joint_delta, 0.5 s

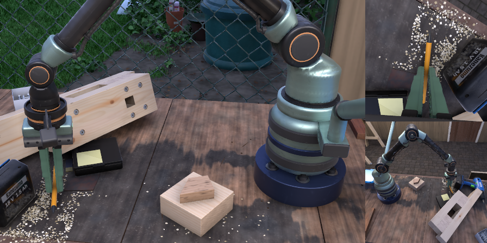R joints -15 44 92 41 84, 463 124 33, 6 2 -100, 93 35 6, 8. Camera 132 721 526, 12 -86 -49, -99 -14 -1

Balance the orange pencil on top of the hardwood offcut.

R458279725534470492
